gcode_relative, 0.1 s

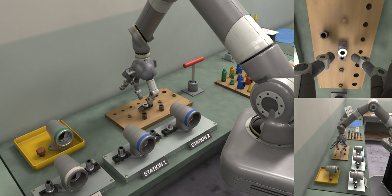R 591 -259 898, 0 0 -100, 92 -40 0, 40, tips 0 -33 176, 30 122 159, 0 30 178, -30 124 157. Camera 28 748 1567, 42 -76 -50, -89 -46 -5

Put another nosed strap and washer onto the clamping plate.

G91 G1 X0.0 Y0.1 Z-8.4 A0.0 B0.0 C-0.2 S40.0
